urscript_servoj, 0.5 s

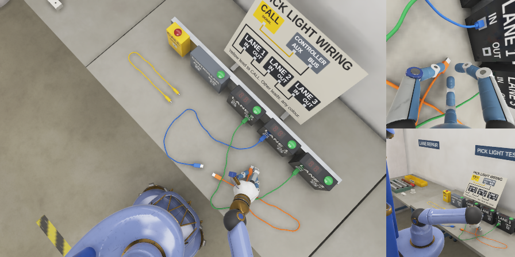R joints 71 72 62 129 -150 33 143, 560 -59 39, 69 17 -70, 55 -75 36, 25, tips 0 -21 146, 16 9 146, -18 10 146. Torso joints 593. Base. Camera 390 88 1143, 11 13 -98, 72 -69 -1
servoj([1.2395, 1.2511, 1.0786, 2.2447, -2.6266, 0.5715, 2.5045])
rq_move(211)
set_thumb([0.000, -0.021, 0.146])
set_index([0.016, 0.009, 0.146])
set_middle([-0.018, 0.010, 0.146])
set_torso([0.593])
set_base([0.000, 0.000, 0.0000])

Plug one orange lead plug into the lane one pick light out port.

servoj([1.2808, 1.2964, 1.1017, 2.2590, -2.6730, 0.5849, 2.4926])
rq_move(204)
set_thumb([0.000, -0.023, 0.146])
set_index([0.019, 0.011, 0.147])
set_middle([-0.019, 0.012, 0.146])
set_torso([0.591])
set_base([0.000, 0.000, 0.0001])
